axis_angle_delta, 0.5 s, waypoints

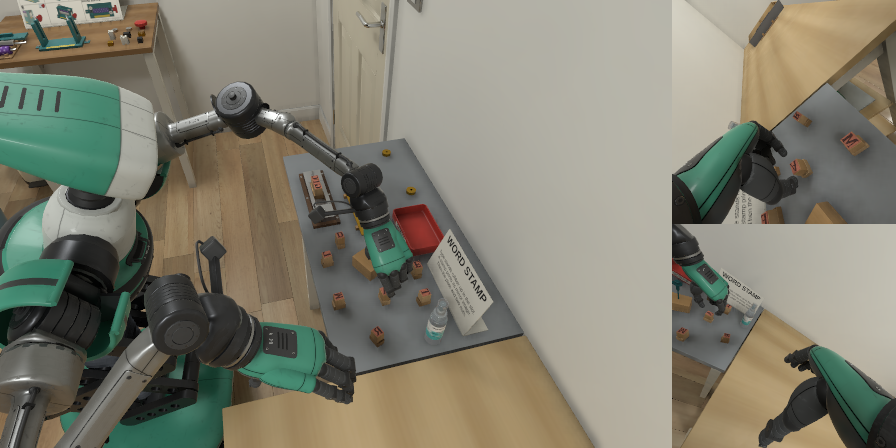R 491 -359 226, 0 0 -100, 100 0 0, 96, tips 15 -12 123, 21 106 124, 4 106 125, -13 107 122, -28 104 102. L 663 -107 61, 16 4 -99, -21 98 0, 19, tips 15 -23 124, 15 -71 125, 6 -43 74, -10 -40 66, -22 -39 59. Camera 520 -605 765, 6 69 -72, 99 -10 -1

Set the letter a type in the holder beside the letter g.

right position: 0.0 0.0 0.0
left position: 0.2 -0.2 -3.0; rotation: -0.54 0.40 -0.74 0.5; gripper: 1.9; thumb: 0.0 0.0 0.0; index: -0.1 0.1 0.0; middle: 0.0 0.0 0.0; ring: 0.0 0.0 0.0; little: 0.0 0.0 0.0
